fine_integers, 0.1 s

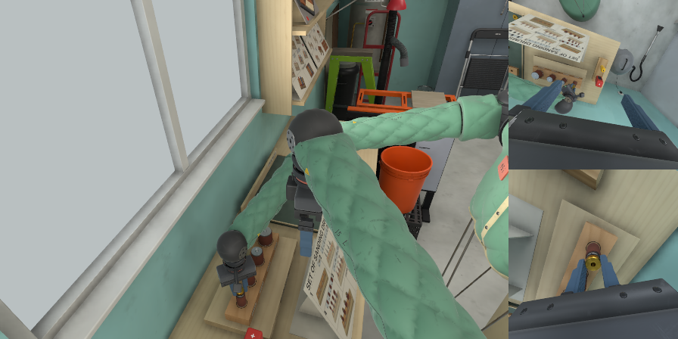R 839 218 149, -1 0 -100, 82 58 -1, 26. L 619 318 584, 0 0 -100, 0 100 0, 110. Base. Camera 581 770 1058, 25 -77 -59, -96 -26 -6
83872,21821,14884,-14448,-27838,67,2637,61905,31784,58365,16,-31393,-6,11000,0,0,0

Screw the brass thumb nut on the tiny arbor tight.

83887,21867,14800,-20786,-23583,37,0,61915,31767,58362,13,-31390,-3,11000,4,2,4
